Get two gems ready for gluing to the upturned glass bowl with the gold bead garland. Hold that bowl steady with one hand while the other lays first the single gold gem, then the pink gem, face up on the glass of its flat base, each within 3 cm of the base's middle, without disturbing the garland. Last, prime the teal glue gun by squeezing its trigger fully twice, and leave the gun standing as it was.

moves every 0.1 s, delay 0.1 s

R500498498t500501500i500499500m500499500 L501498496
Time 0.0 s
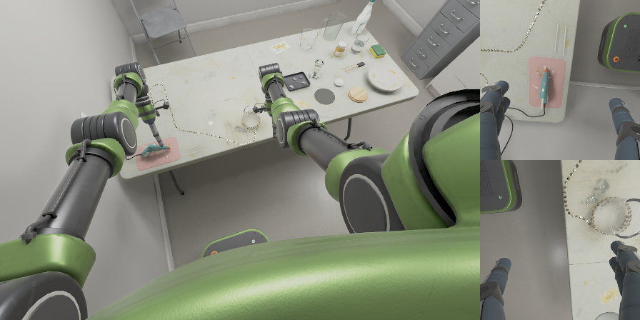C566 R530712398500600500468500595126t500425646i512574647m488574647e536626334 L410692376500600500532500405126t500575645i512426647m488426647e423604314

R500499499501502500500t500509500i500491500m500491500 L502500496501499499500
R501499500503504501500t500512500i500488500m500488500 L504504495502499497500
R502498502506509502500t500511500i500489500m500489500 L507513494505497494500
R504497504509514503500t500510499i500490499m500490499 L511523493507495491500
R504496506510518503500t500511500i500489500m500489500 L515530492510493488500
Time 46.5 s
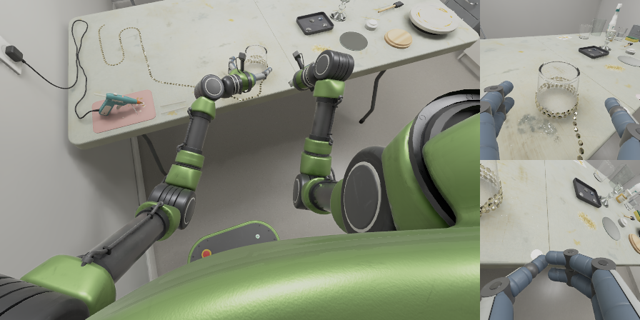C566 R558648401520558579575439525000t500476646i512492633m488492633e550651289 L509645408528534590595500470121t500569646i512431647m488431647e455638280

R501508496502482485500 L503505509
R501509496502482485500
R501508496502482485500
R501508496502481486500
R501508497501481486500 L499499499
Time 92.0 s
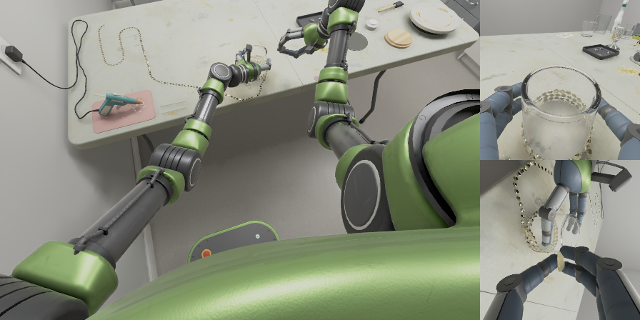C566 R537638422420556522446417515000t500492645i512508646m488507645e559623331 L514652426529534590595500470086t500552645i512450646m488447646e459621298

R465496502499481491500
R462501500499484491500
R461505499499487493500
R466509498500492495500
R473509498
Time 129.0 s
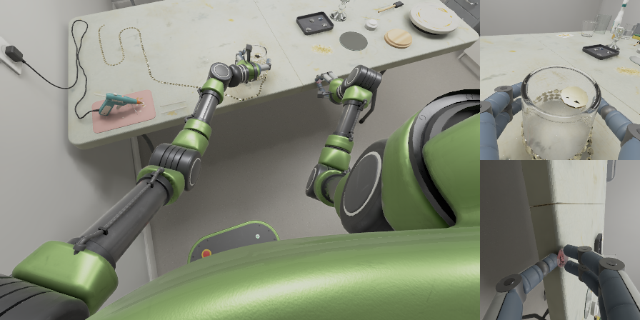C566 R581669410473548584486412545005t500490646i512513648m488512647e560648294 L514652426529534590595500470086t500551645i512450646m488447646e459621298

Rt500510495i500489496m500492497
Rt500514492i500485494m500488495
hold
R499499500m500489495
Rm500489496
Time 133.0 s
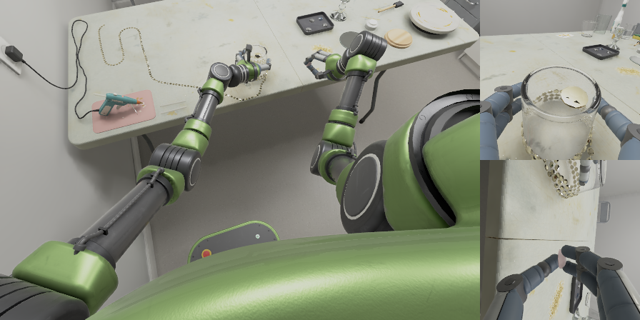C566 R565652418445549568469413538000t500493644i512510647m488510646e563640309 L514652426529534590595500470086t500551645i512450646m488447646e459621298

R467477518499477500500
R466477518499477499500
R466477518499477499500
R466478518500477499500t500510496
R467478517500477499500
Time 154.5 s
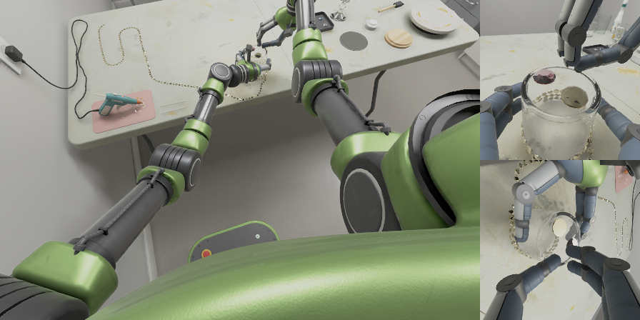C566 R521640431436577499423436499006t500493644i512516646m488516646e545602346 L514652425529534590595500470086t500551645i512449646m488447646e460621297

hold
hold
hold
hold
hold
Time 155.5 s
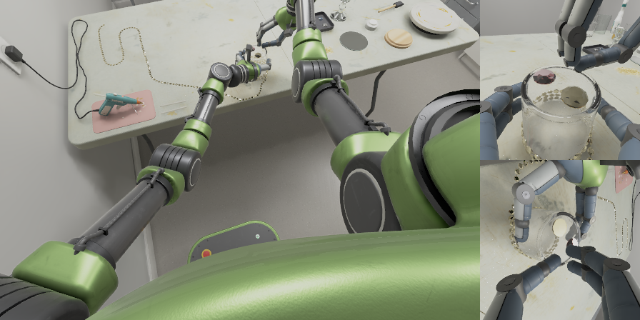C566 R521640431436577499423436499006t500493644i512516646m488516646e545602346 L514652425529534590595500470086t500551645i512449646m488447646e460621297

hold
hold
hold
hold
hold
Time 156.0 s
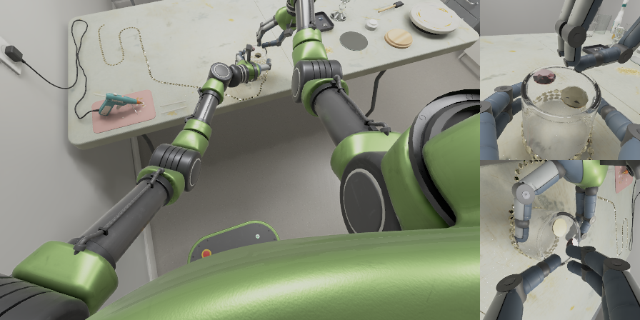C566 R521640431436577499423436499006t500493644i512516646m488516646e545602346 L514652425529534590595500470086t500551645i512449646m488447646e460621297

hold
hold
hold
hold
hold
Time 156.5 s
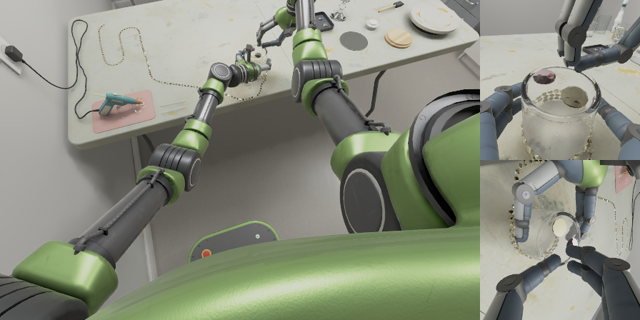C566 R521640431436577499423436499006t500493644i512516646m488516646e545602346 L514652425529534590595500470086t500551645i512449646m488447646e460621297

hold
R504497499500500501500t500487501i500504500m500503500 Lt500494500i500505500m500505500
R510495499500501503500t500478501i500512500m500512500 Lt500499500i500501500m500501500
R521492499500501506500t500472500i500520500m500520500 Lt500501500i500499500m500499500
R530490499500501508500t500466500i500525500m500525500 Lt500502500i500497500m500497500
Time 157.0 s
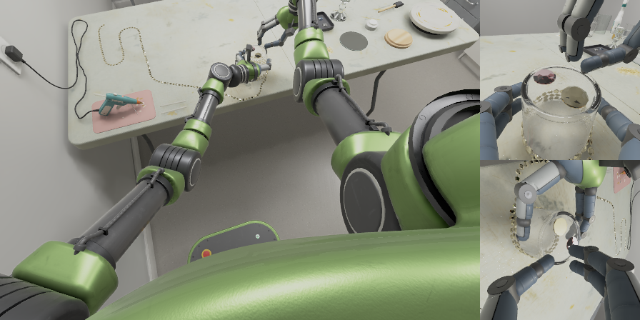C566 R524639431434575500425434500032t500477645i512526646m488526646e547602346 L514652425529534590595500470088t500553645i512449646m488446646e460621298

R538490499500503510500t500463499i500527500m500527500 Lt500503500i500496500m500496500
R542488499500505510500t500471500i500528500m500528500 Lt500507500i500493500m500494500
R545489498501507510500t500475500i500527500m500527500 Lt500510500i500491500m500493500
R545491498501509509500t500486501 L499498497m500495500
R543492498501509509500t500491500i500512499m500512499 L497496492t500504500
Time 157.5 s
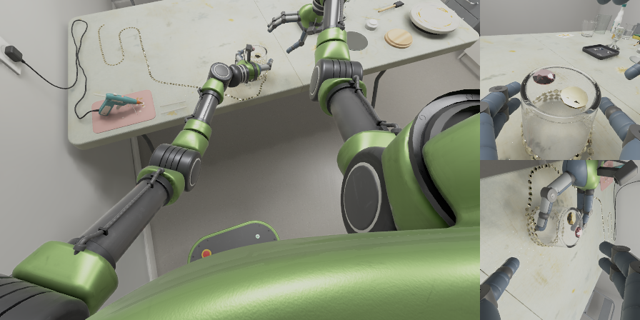C566 R541635431424565505435424504117t500431645i512566647m488566647e559602345 L514652425529534590595500470106t500562645i512439647m488438646e459622297

R540493498501509508500 L495493485
R531494498501507507500t500498500 L491489472
R522495498500505505500 L487485461
R512496498i500501500 L481483453500499501500
L476482452500498503500
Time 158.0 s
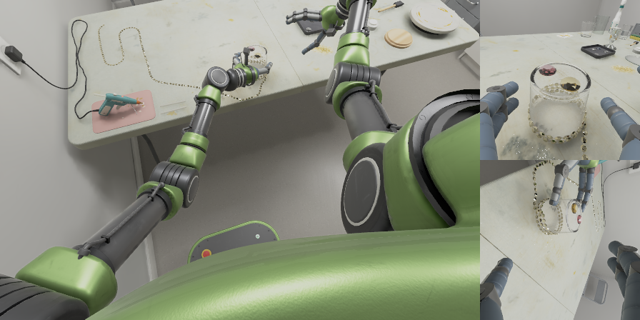C566 R553633431419558513443418509126t500427645i512571646m488571646e566603343 L511649416529534589595500470108t500563645i512438646m488438646e457630290

L469484454500496505500
L464486457501494508500
L460488459501493509500
L458488461500493510500
L457489462500493510500
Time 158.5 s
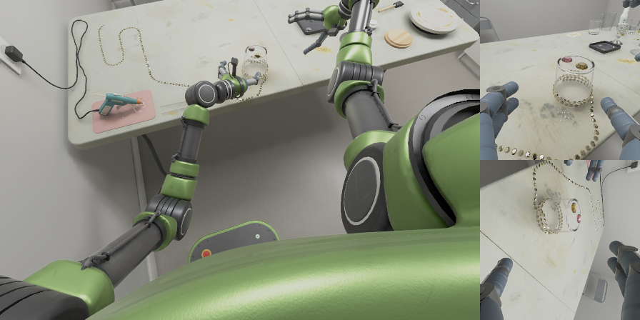C566 R554633431419557513443418510126t500427646i512572646m488571646e567602343 L496643397518536591597510477108t500563645i512438646m488438646e450645269

L456490463500493510500
L454492464500492510500
L452493467500492510500
L449495471500492511500
L446497475500492511500
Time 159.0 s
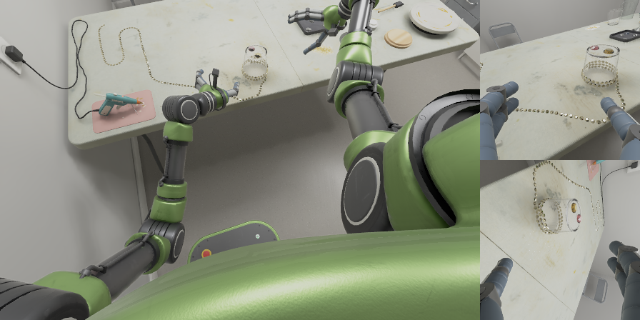C566 R554633431419558513443418510126t500427646i512572646m488571646e567602343 L476639383503538592596524487108t500563645i512438646m488438646e445651256

L445500477500492511500
L445501479500492510500
L446501480500492510500
L446500480500492510500
L446501480500493510500
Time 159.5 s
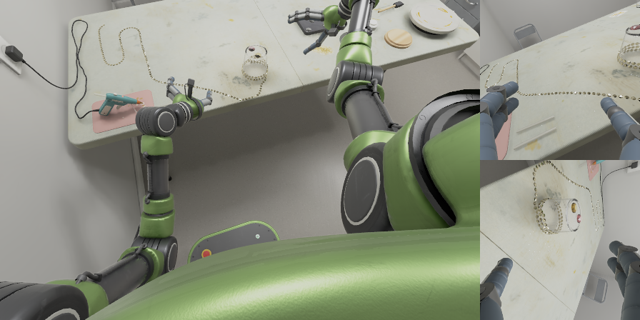C566 R554633431419558513443418510126t500427646i512572646m488571646e568602343 L455640375489537592593537496108t500563645i512438646m488438646e442653249

L446500480500493510500
L446501480500492510500
L446501480500492510500
L445503481500492511500
L445503482500492511500
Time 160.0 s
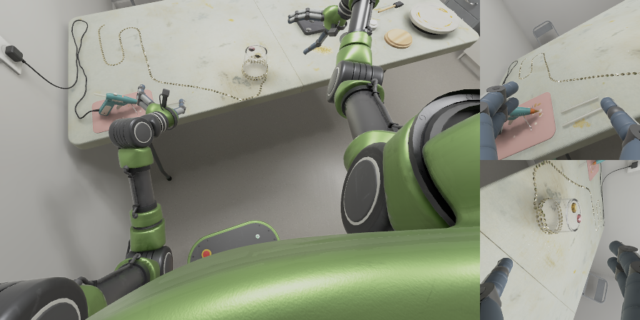C566 R554633431419558513443418510126t500427646i512572646m488571646e568602344 L431640367473534590586551506108t500563645i512438646m488438646e440654241

L445505483500492510500
L445506484500492510500
L444507485500492510500
L444508485500493510500
L445509486500493509500
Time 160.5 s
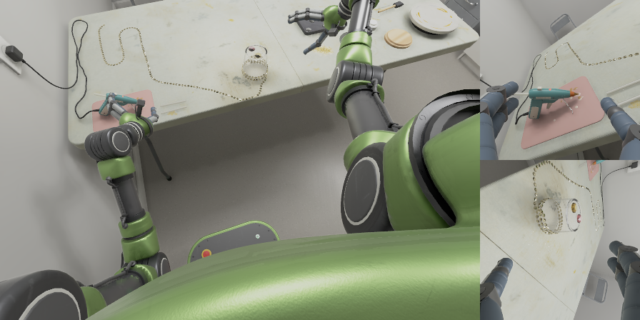C566 R554633431419558513443418510126t500427646i512572646m488571646e568602344 L407643361459529586576563515108t500563645i512438646m488438646e439655236

L446510488500493509500
L449514492500494507500
L453518496500495506500
L463518500
L474515502
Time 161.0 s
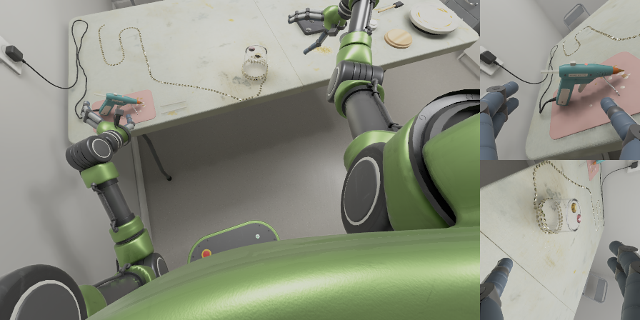C566 R554633432419558513443418510126t500427646i512572646m488571646e568602344 L387649358450524583568570520108t500563645i512438646m488438646e437655236

L486509502
hold
hold
hold
hold
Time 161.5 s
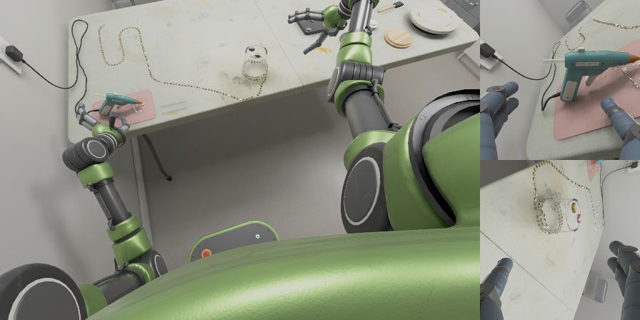C566 R554633431419558513443418510126t500427646i512572646m488571646e568602344 L383651359449524583568571521108t500563645i512438646m488438646e437655237

hold
hold
L500500499
L500501499
hold
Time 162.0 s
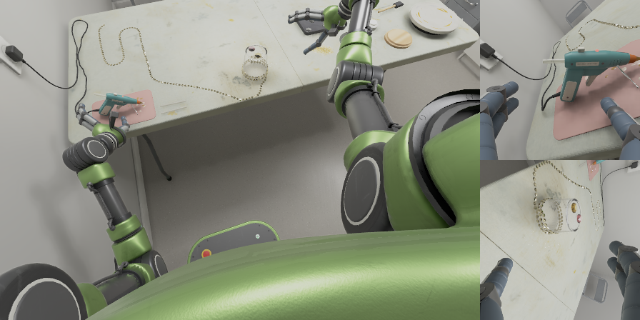C566 R554633431419558513443418510126t500427646i512572646m488571646e568602344 L383651359449524583568571521108t500563645i512438646m488438646e437655237

hold
hold
Lt500495500i500509500m500510500
Li500524502m500524502
Li500524501m500524501
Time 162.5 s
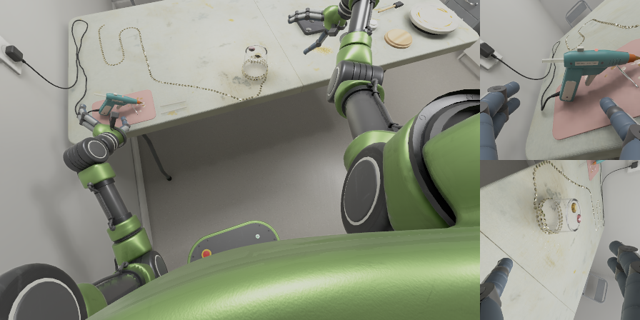C566 R554633431419558513443418510126t500427646i512572646m488571646e568602344 L383652359449524583568571521101t500561645i512443647m488443647e437655237

Li500523500m500523500
Li500519499m500520499
hold
hold
hold
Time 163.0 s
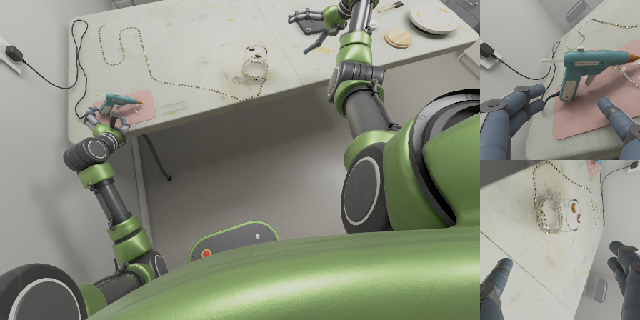C566 R554633431419558513443418510126t500427646i512572646m488571646e568602344 L383652359449524583568571521067t500559645i512474647m488475647e437655237

hold
hold
hold
hold
hold
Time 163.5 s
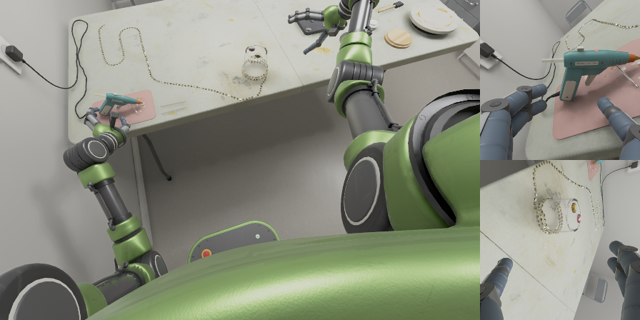C566 R554633431419558513443418510126t500427646i512572646m488571646e568602344 L383652359449524583568571521066t500559645i512475647m488476647e437655237

hold
hold
hold
hold
hold
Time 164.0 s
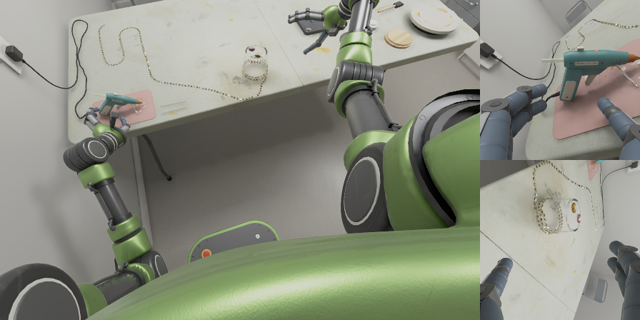C566 R554633431419558513443418510126t500427646i512572646m488571646e568602344 L383652359449524583568571521066t500559645i512475647m488476647e437655237

hold
hold
hold
hold
hold
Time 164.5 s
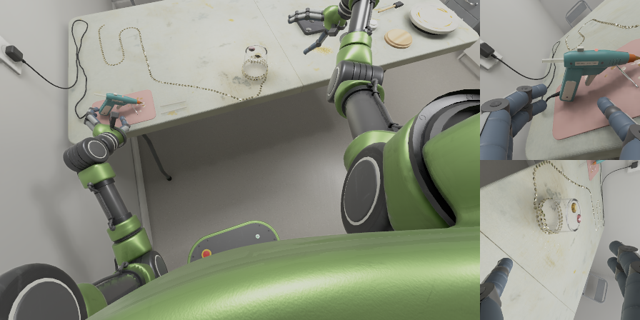C566 R554633431419558513443418510126t500427646i512572646m488571646e568602344 L383652359449524583568571521066t500559645i512475647m488476647e437655237

hold
hold
hold
hold
hold
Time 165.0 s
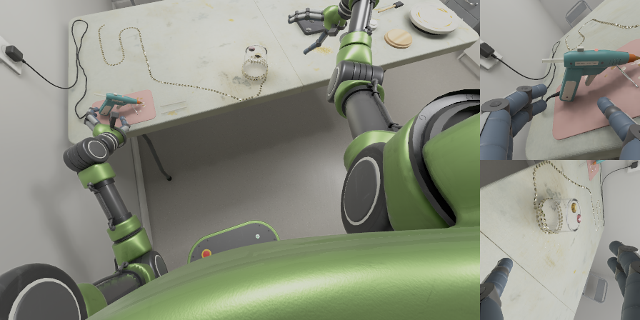C566 R554633431419558513443418510126t500427646i512572646m488571646e568602344 L383652359449524583568571521066t500559645i512475647m488476647e437655237

hold
hold
hold
hold
hold
